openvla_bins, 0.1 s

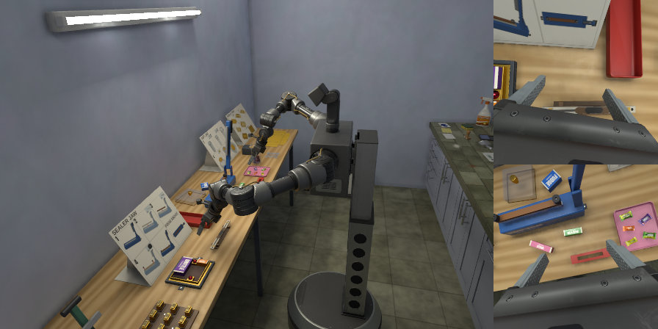R 36 -35 2164, -40 77 51, 31 -41 86, 110. L -207 313 1722, -38 72 58, 46 -39 80, 109. Base. Camera 1076, -6 -91 -41

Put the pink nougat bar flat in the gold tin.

128 129 131 128 129 129 255 135 120 144 128 132 129 255 128 128 128
